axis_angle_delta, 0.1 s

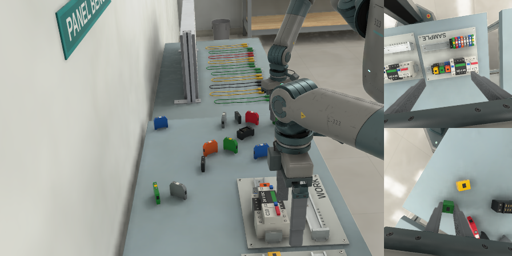R 200 -555 32, 0 0 -100, 96 27 0, 28. L 483 274 247, 0 0 -100, 17 98 0, 128. Base. Camera 766 928 834, -13 -87 -47, -98 18 -6

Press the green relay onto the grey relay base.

right position: 0.0 0.0 0.5; rotation: -0.34 -0.41 0.84 0.1; gripper: 0.0
left position: 0.0 0.0 0.0; rotation: -0.99 0.08 -0.09 0.1
base: 0.0 0.0 0.0
